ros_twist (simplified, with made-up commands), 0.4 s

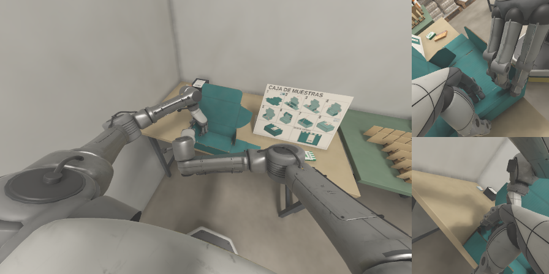R 519 268 858, 23 8 -97, 92 31 24, 104, tips 9 -8 134, 25 114 134, 7 111 135, -12 111 132. L 643 271 828, -4 26 -96, 13 96 26, 42, tips 14 -22 134, 25 -79 135, 7 -81 134, -11 -76 131. Base. Camera 125 26 1439, 61 22 -76, 33 -94 0

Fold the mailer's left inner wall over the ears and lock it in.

right_twist: {linear: {x: 0.001, y: 0.001, z: 0.020}, angular: {x: 0.00, y: 0.00, z: 0.00}}
right_gripper: {position: 0.104}
right_thumb: {thumb_x: 0.000, thumb_y: 0.000, thumb_z: 0.000}
right_index: {index_x: 0.001, index_y: 0.003, index_z: -0.001}
right_middle: {middle_x: 0.000, middle_y: 0.000, middle_z: 0.000}
right_ring: {ring_x: 0.000, ring_y: 0.000, ring_z: 0.000}
left_twist: {linear: {x: 0.002, y: -0.011, z: 0.015}, angular: {x: -0.04, y: 0.00, z: 0.00}}
left_gripper: {position: 0.026}
left_thumb: {thumb_x: 0.000, thumb_y: 0.000, thumb_z: 0.000}
left_index: {index_x: 0.000, index_y: 0.000, index_z: 0.000}
left_middle: {middle_x: 0.000, middle_y: 0.000, middle_z: 0.000}
left_ring: {ring_x: 0.000, ring_y: 0.000, ring_z: 0.000}
cmd_vel: {linear: {x: 0.000, y: 0.000}, angular: {z: 0.000}}
